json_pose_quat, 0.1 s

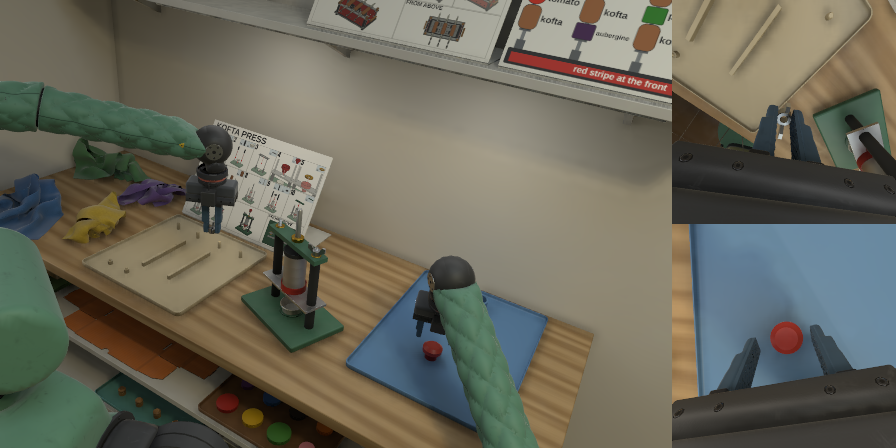R 577 -626 69, 34 -4 -94, -13 -99 0, 60. L 713 -75 165, 0 0 -100, 11 -99 0, 16. Base. Camera -399 -463 843, 87 7 -48, 14 -98 11
{"right": {"position": [0.577, -0.626, 0.069], "rotation": [0.010, 0.982, -0.067, 0.174], "gripper": 0.060}, "left": {"position": [0.713, -0.075, 0.165], "rotation": [0.002, -0.998, -0.055, 0.000], "gripper": 0.016}, "base": [0.000, 0.000, 0.000]}

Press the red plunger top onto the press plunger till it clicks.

{"right": {"position": [0.577, -0.627, 0.069], "rotation": [0.010, 0.982, -0.067, 0.175]}, "left": {"position": [0.704, -0.119, 0.199], "rotation": [-0.001, -0.999, -0.051, 0.000], "gripper": 0.009}}
